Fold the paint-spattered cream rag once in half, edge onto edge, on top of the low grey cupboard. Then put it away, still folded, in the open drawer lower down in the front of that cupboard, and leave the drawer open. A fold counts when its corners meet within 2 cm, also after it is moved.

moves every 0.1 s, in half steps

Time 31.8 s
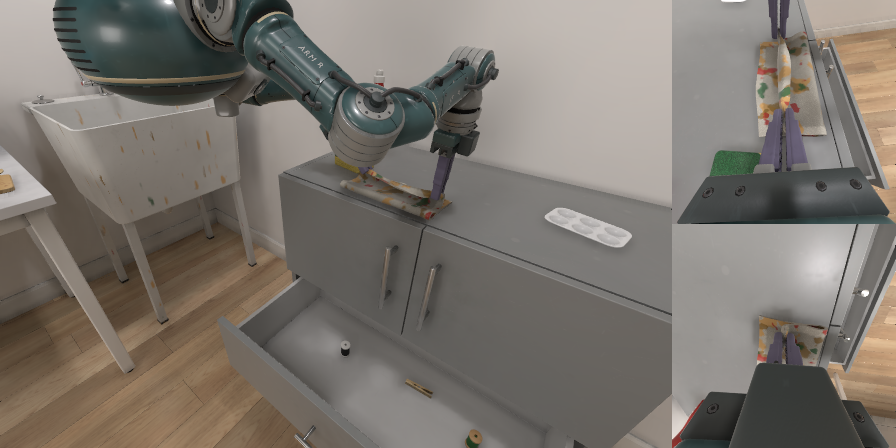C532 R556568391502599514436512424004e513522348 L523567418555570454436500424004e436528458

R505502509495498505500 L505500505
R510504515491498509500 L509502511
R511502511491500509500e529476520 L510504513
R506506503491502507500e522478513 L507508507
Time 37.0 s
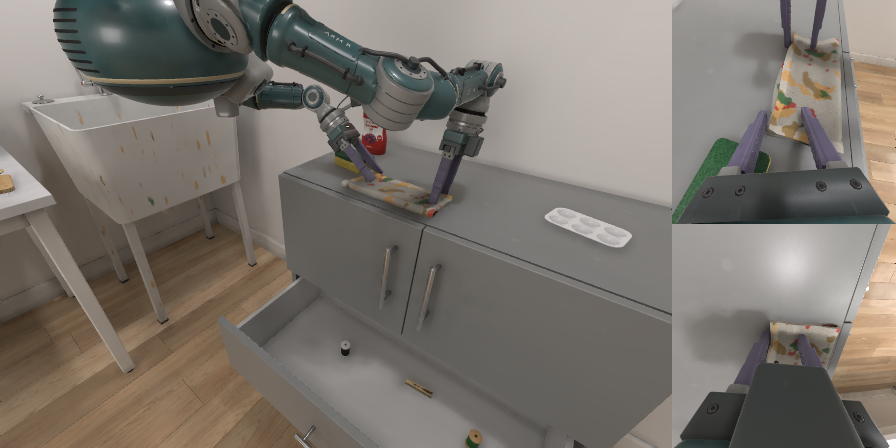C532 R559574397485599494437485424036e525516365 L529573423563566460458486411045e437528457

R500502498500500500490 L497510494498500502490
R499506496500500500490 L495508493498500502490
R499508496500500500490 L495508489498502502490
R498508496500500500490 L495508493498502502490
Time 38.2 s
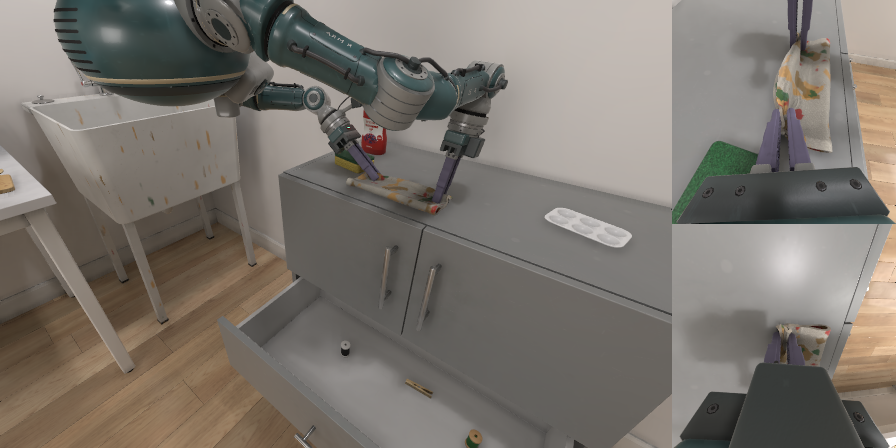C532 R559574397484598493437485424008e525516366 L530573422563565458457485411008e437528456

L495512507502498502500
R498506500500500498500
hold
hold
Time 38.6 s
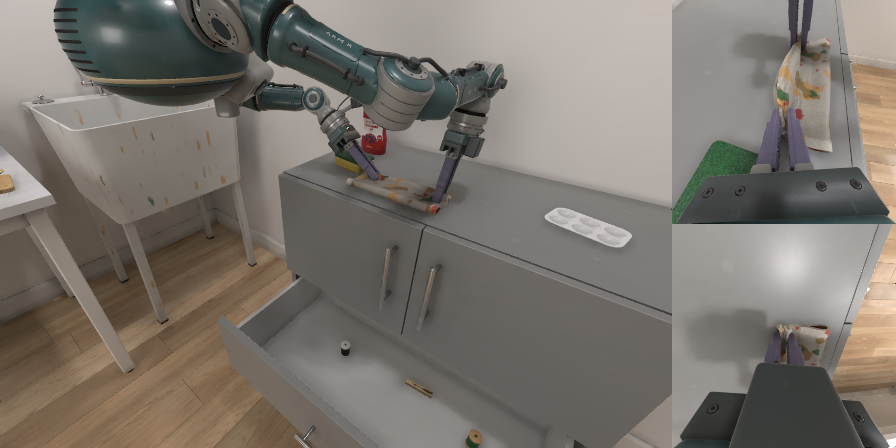C532 R559574397485599493437485424008e525516366 L530573422564565458457485411008e436528456

hold
R498504500 L495508505
R498496500e500490498 L495500505e502488498
R498480500e498474500 L495486505e502472498
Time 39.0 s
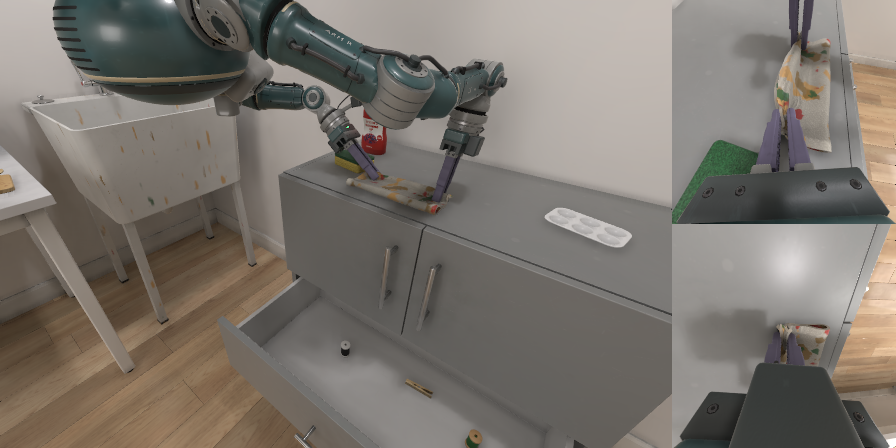C532 R559573397485599494437485424008e525515366 L529572422563565459457485411008e437528456

R498464500e500460500 L497468504e502458498
R500450500e500454498 L498452502e500454502
R502442498500500500500e502450498 L500442500e501452504
R502450498e502452500 L500450502e500454502
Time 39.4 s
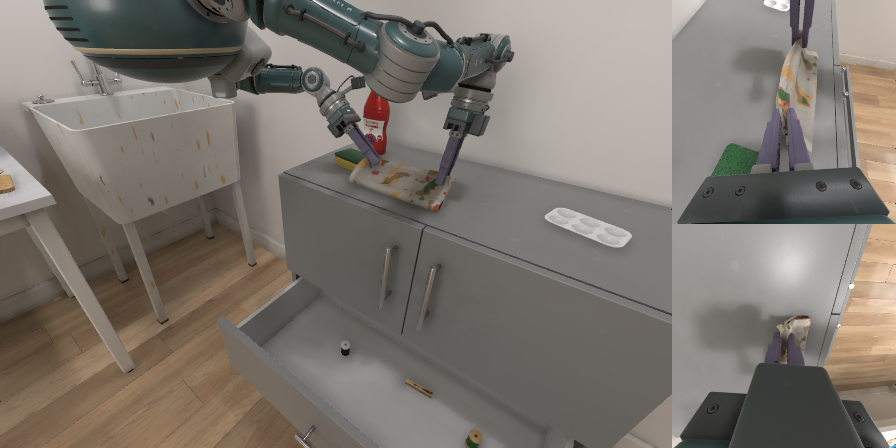C532 R559562397485599494437486424008e525506365 L529562423563566459457485411008e437519456

R500454500e500454500 L500454502e500456502
R500460500e500458500 L498458500e500458500
R500458500e500458500 L498458500e500458500
R500458500e500458500 L500460500e500458500
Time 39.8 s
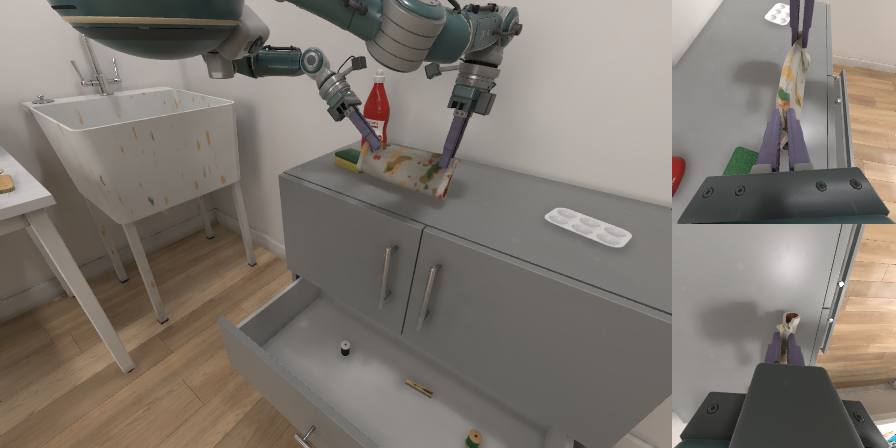C532 R559553397485599494437485424008e525497365 L529553423563566459457485411008e436509456

R500460500e500458500 L500462502e500458500
R502460500e500460500 L500460500e500458500
R500466498e498462502 L498464500e500460498
R500478500e498468502 L500476500e499464496
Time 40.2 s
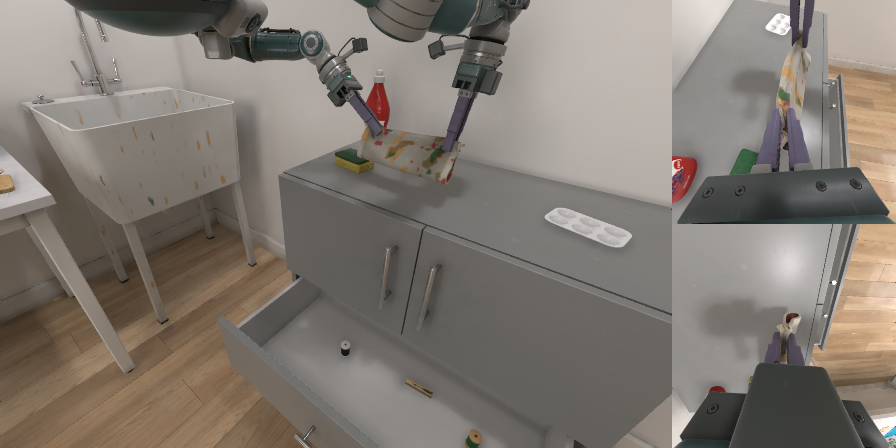C532 R559545397484599494437485424008e525488366 L529545423563566459457485411008e437501456

R500492500 Le501482496
R502498500
hold
hold
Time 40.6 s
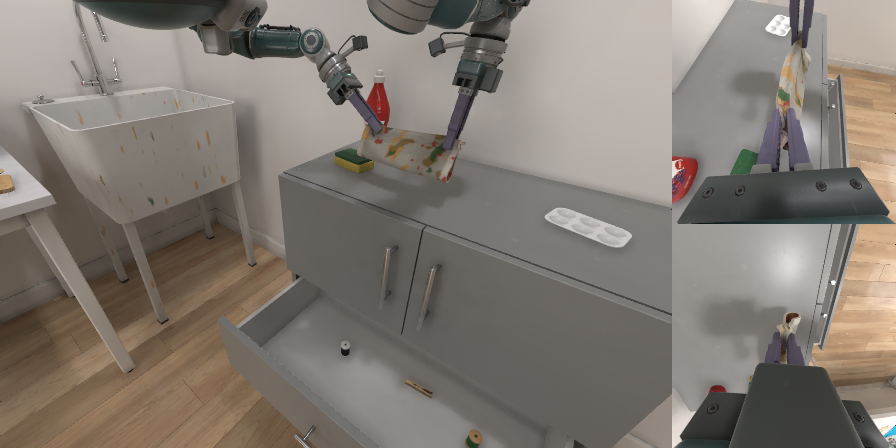C532 R559545397485599494437485424008e525486366 L529544423563566459457485411008e437498456

hold
hold
hold
hold
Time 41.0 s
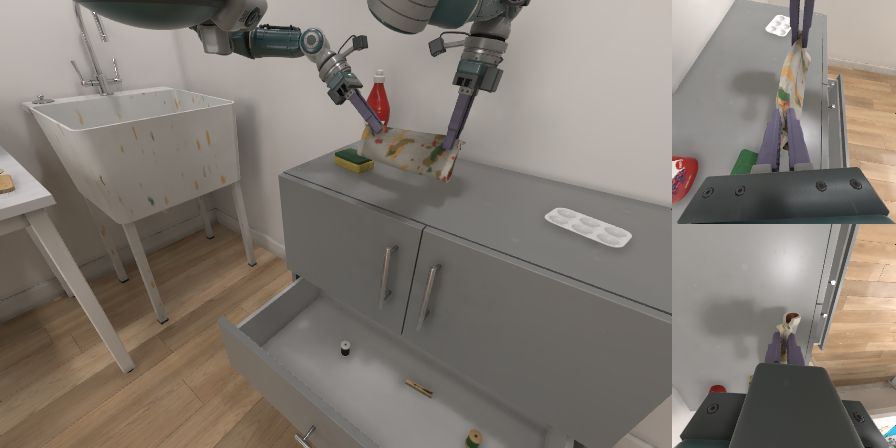C532 R559545397485599494437485424008e525486366 L529544423563566459457485411008e437498456

hold
R482502486502500500500 L482500484500506500500
R464504472 L464502468500512500500
R451506462502498502500 L452504456498516500500
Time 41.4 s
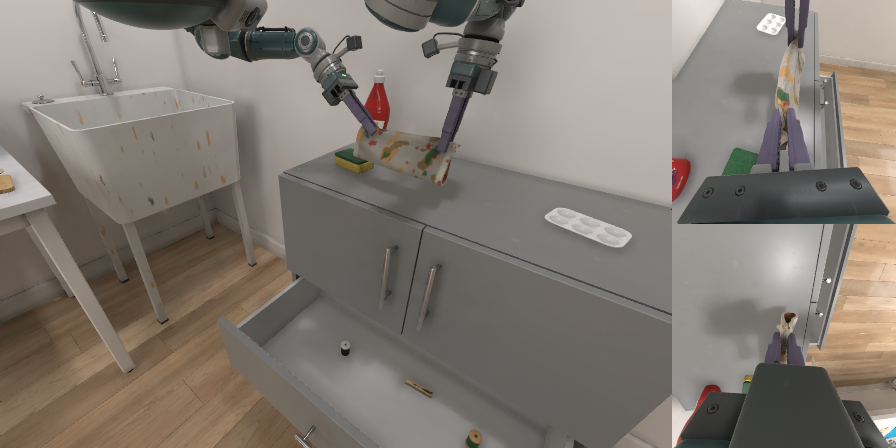C532 R554546393485599495437486424008e523485360 L524545418561566456453486413008e434500457

R449506460504496503500e485462427 L450504454498518500500
R447504461 L452504454500520500500
R453506468504498501500 L459506461500516500500
R463508477e489456463 L468508468498510500500
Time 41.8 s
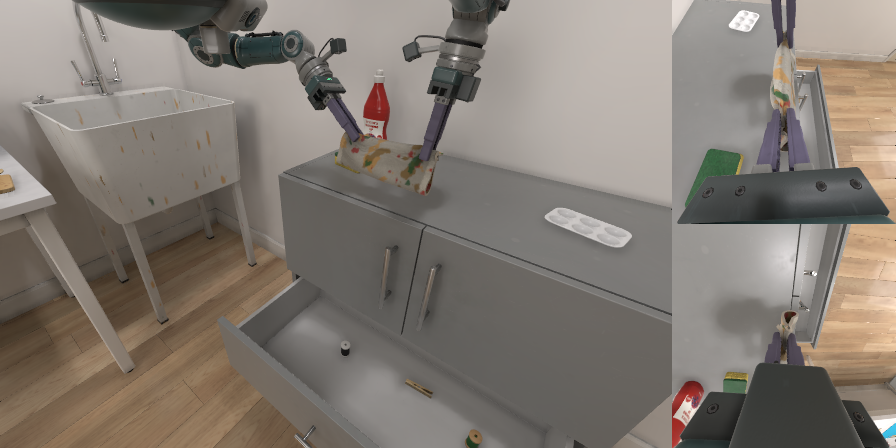C532 R544547386485599497439488422008e520476346 L515546410556566449443485419007e429505458

R467508480502498504500e487482474 L470510474498506500500
R469508480 L470508474498506500500
R469510476 L470508474500508500500e482516488
R457520465502500500500 L461518461498506502500e468530468
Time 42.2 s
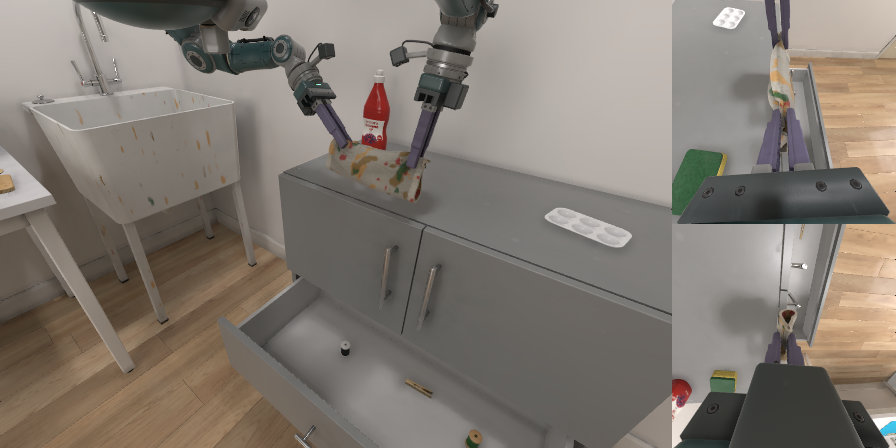C532 R538549381483599498439488422008e516475341 L509548404553565446440485422007e425508457

R443530449 L445528447e449546448
R433534434502500498500e408550445 L431534436e435550434
R431530430e393552453 L429530433498500502500e428542423
R431522430e383550465 L431522430e427530415
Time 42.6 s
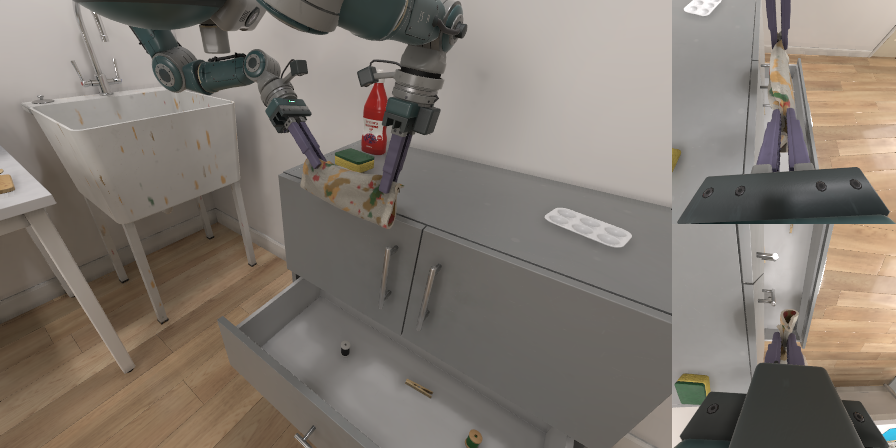C532 R524555368485599500439490422008e497486330 L495554391552565445440483422007e413518443

R433516430500500500500e380542479 L433516430496502502500e428518412
R433512430502500500500e381530487 L433512430e430506410
R435510434e389518496 L437508432498500502500e432494412
R446506444e410512506 L448504442498500502500e445490434
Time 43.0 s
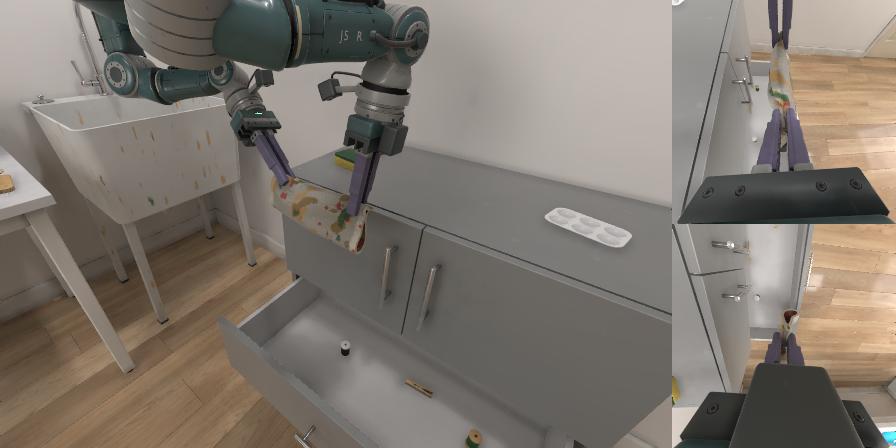C532 R510558353485599501439492422008e473493327 L481556377552565444440481422007e398519425

R460504459500498500500e433510509 L462504456
R477502477e459508509 L477502477
R491502493500500500500e484504504 L491500491
R500500500
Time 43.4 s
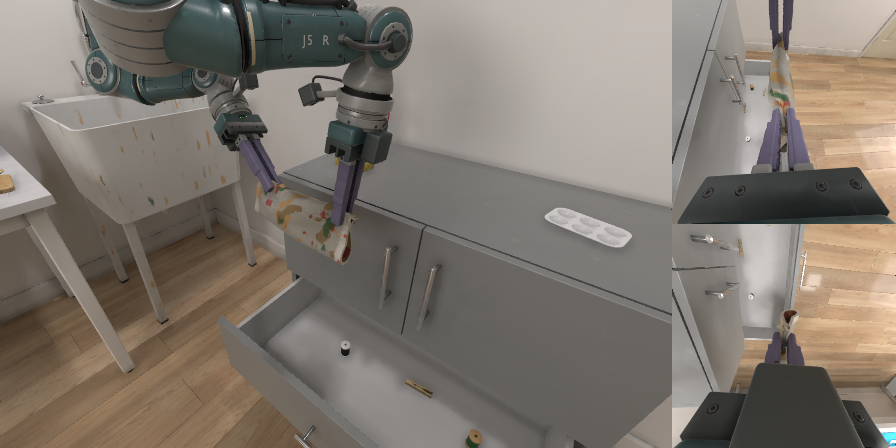C532 R506558349485599501439492421008e463494328 L477557372551565444440480422007e393518420

hold
hold
hold
R500502500 L500502500
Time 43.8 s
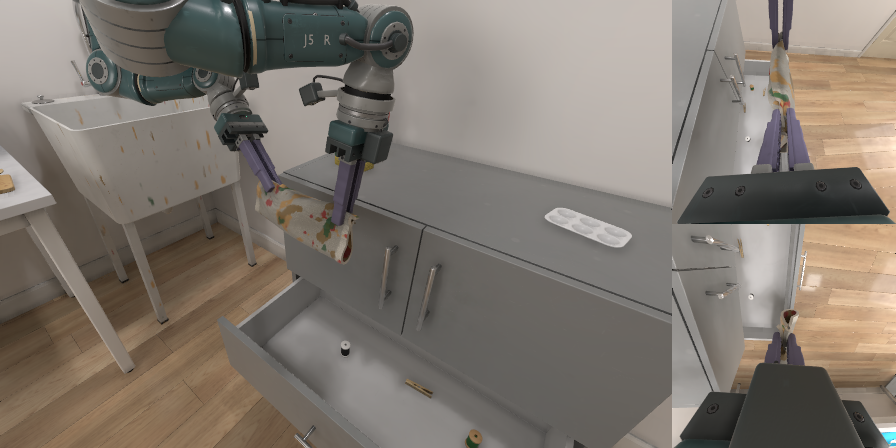C532 R506558349485599501439492421008e463494328 L477557372551565444440480423007e393518420

R500508500e498506500 L500508500e498506498
R500516500e498516500 L500516500e498516498
R500526502e500526500 L500524500e500526500
R500534502e500536500 L500534500e500536500
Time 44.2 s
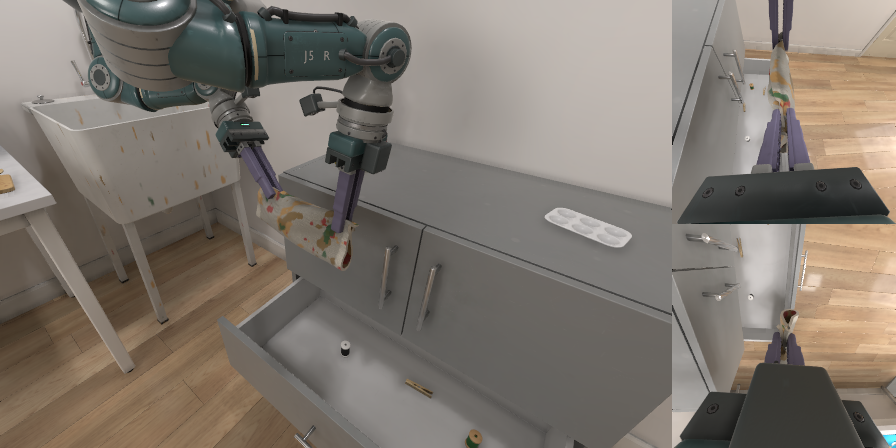C532 R506562349485599501439492421008e463497328 L477561372551565444440480423007e393521420

R500542500e500542500 L500544500e500542500
R500550500e498546500 L500552498e500544502
R500552500e498546502 L500552498e500544502
R500550500e498544502 L500548500e500544502
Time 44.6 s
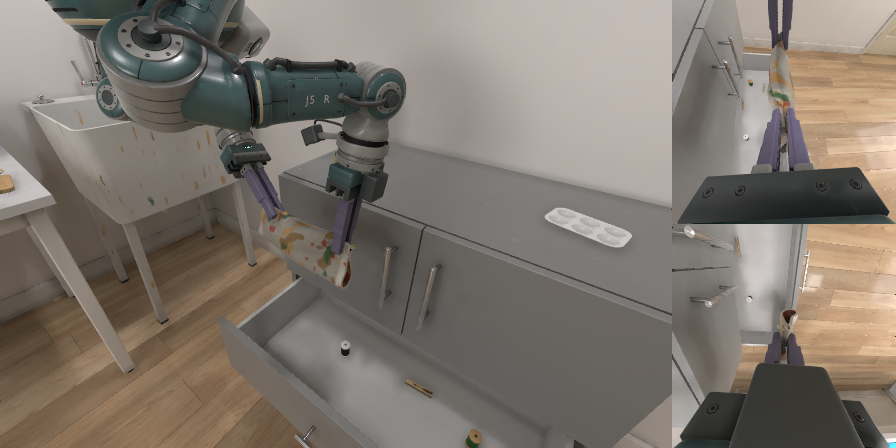C532 R506573349485599501439492421008e463507329 L477572372551565444440480423007e393530420

R500544500e498542500 L500544500e498542502
R500540500e500540500 L500540500e498542502
R500540500e500542500 L498540500e498542500
R500538500e500540498 L500538500e498542500
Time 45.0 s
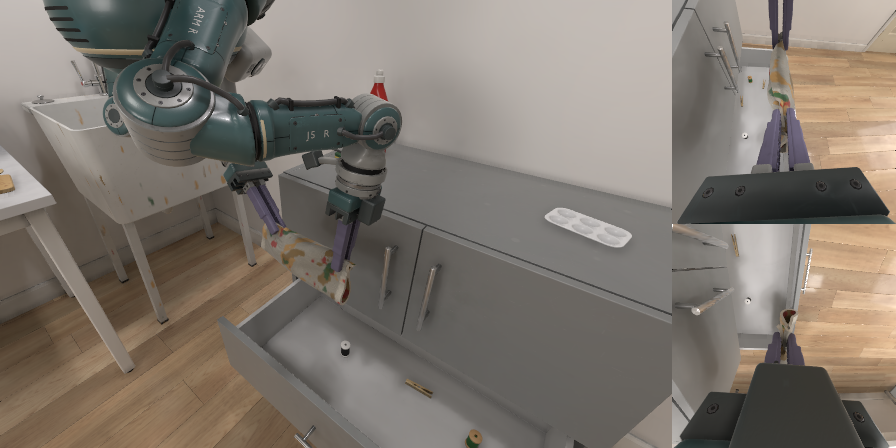C532 R506582349485599501439492421008e463515329 L477580372551565444440480423007e393539420

R500542500e500542500 L500542500e500544500
R502544500e500544500 L500544500e500544502
R500544502e500544500 L500544500e500544502
R500544502e500544500 L500544500e500544500
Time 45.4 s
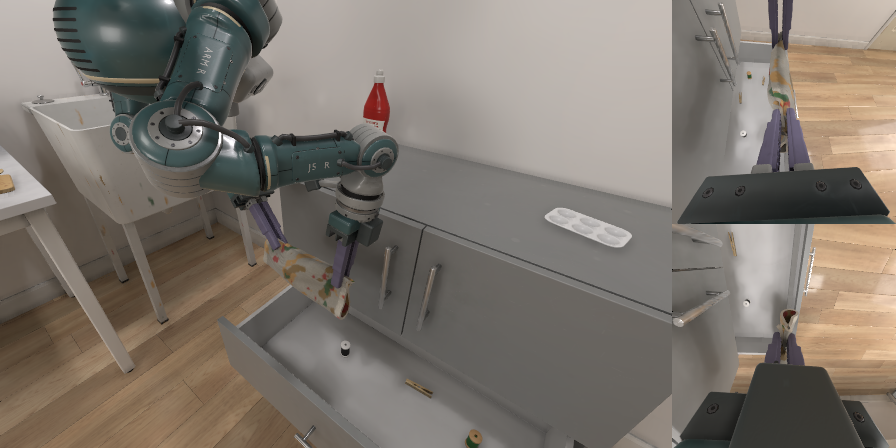C532 R506591349485599501439492421008e463524329 L477589372551565444440480423007e393548420

R500542500e498542500 L500540500e500544500
R500542500e498542500 L500544500e500544500
R500544500e498542500 L500544500e500542502
R500542500e500542500 L500542500e500542500
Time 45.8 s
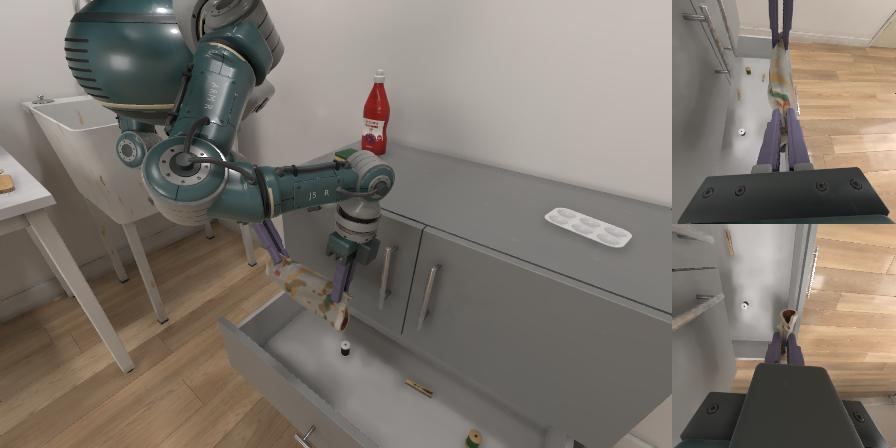C532 R506600349485599501439492421008e463534329 L477599372551565444440480423007e393557420

R500540500e500542500 L500540500e500542500
R500540500e500540500 L500540498e500542500
R500542500e500542500 L500540498e500542502
R500540500e500540500 L500540500e500542502
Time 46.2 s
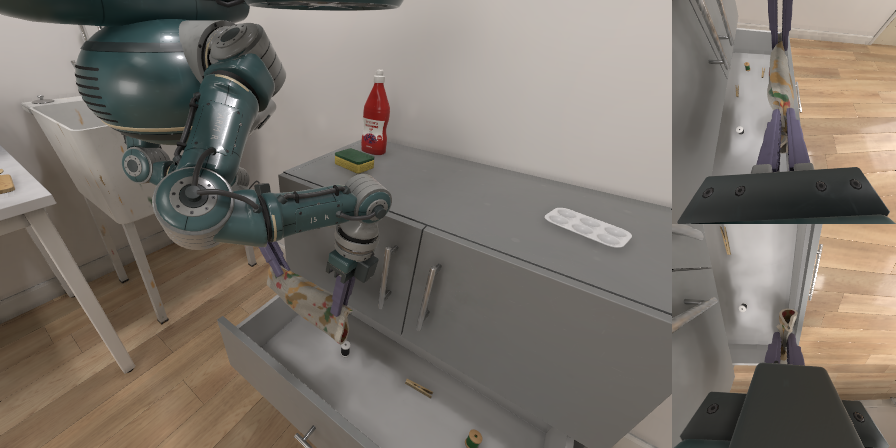C532 R506609349485599501439492421008e463542329 L477607372551565444440480423007e393566420

R502540500e500542500 L500542502e500542500
R500542500e500542500 L500542500e500542500
R500542500e498542500 L500540498e500542500
R500540500e498540498 L500540500e500544500
